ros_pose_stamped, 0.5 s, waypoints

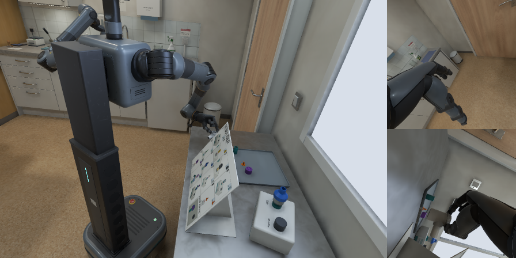R 441 -309 918, -55 -81 -23, 79 -59 17, 12, tips 16 27 123, 25 65 125, 6 45 64, -14 43 57. L 344 494 1264, 0 0 -100, -100 0 0, 96, tips 17 13 122, 29 -106 123, 6 -107 125, -18 -107 121. Base. Camera -501 -783 1526, 72 47 -50, 59 -81 8
right_pose: {position: {x: 0.4409, y: -0.3089, z: 0.9181}, orientation: {x: 0.723, y: 0.303, z: -0.521, w: 0.339}}
right_gripper: {position: 0.0119}
right_thumb: {thumb_x: 0.0163, thumb_y: 0.0266, thumb_z: 0.1233}
right_index: {index_x: 0.0251, index_y: 0.0648, index_z: 0.1250}
right_middle: {middle_x: 0.0056, middle_y: 0.0452, middle_z: 0.0638}
right_ring: {ring_x: -0.0135, ring_y: 0.0427, ring_z: 0.0566}
left_pose: {position: {x: 0.3436, y: 0.4942, z: 1.2636}, orientation: {x: 0.707, y: -0.707, z: 0.000, w: 0.000}}
left_gripper: {position: 0.0960}
left_thumb: {thumb_x: 0.0169, thumb_y: 0.0127, thumb_z: 0.1219}
left_index: {index_x: 0.0291, index_y: -0.1060, index_z: 0.1235}
left_middle: {middle_x: 0.0056, middle_y: -0.1070, middle_z: 0.1246}
left_ring: {ring_x: -0.0180, ring_y: -0.1070, ring_z: 0.1210}
base: {forward: 0.0000, left: 0.0000, turn_left: 0.000}

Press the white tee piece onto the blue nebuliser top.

right_pose: {position: {x: 0.4284, y: -0.2765, z: 0.8869}, orientation: {x: 0.672, y: 0.294, z: -0.557, w: 0.389}}
right_gripper: {position: 0.0000}
right_thumb: {thumb_x: 0.0181, thumb_y: 0.0342, thumb_z: 0.1214}
right_index: {index_x: 0.0241, index_y: 0.0569, index_z: 0.1221}
right_middle: {middle_x: 0.0056, middle_y: 0.0452, middle_z: 0.0637}
right_ring: {ring_x: -0.0134, ring_y: 0.0427, ring_z: 0.0566}
left_pose: {position: {x: 0.3433, y: 0.4939, z: 1.2635}, orientation: {x: 0.707, y: -0.707, z: 0.000, w: 0.000}}
